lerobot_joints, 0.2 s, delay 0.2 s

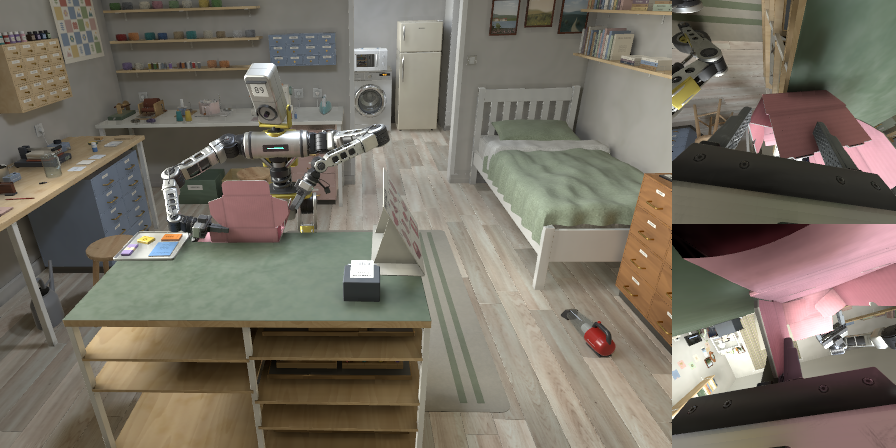R joints 57 55 -77 73 -16 67 -103, 481 -182 883, 5 99 -16, -100 6 6, 2. L joints 116 56 -124 133 -92 37 -27, 362 91 922, 22 -54 -81, 93 -12 33, 87. Torso joints 358. Base. Camera 2217 257 1704, -91 0 -42, 2 100 -3
{"right_j1.pos": 57.0, "right_j2.pos": 55.1, "right_j3.pos": -76.9, "right_j4.pos": 73.4, "right_j5.pos": -16.0, "right_j6.pos": 67.1, "right_j7.pos": -103.1, "right_grip.pos": 2, "left_j1.pos": 116.0, "left_j2.pos": 55.7, "left_j3.pos": -123.7, "left_j4.pos": 133.4, "left_j5.pos": -92.4, "left_j6.pos": 36.5, "left_j7.pos": -26.6, "left_grip.pos": 79, "t1.pos": 357.7, "forward.pos": 0.0, "left.pos": 0.0, "turn_left.pos": 0.0}

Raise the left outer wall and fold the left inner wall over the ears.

{"right_j1.pos": 56.9, "right_j2.pos": 54.8, "right_j3.pos": -77.3, "right_j4.pos": 72.9, "right_j5.pos": -16.6, "right_j6.pos": 67.2, "right_j7.pos": -103.1, "right_grip.pos": 0, "left_j1.pos": 115.4, "left_j2.pos": 37.9, "left_j3.pos": -119.6, "left_j4.pos": 138.3, "left_j5.pos": -115.0, "left_j6.pos": 50.9, "left_j7.pos": 18.3, "left_grip.pos": 94, "t1.pos": 358.1, "forward.pos": 0.0, "left.pos": 0.0, "turn_left.pos": 0.0}
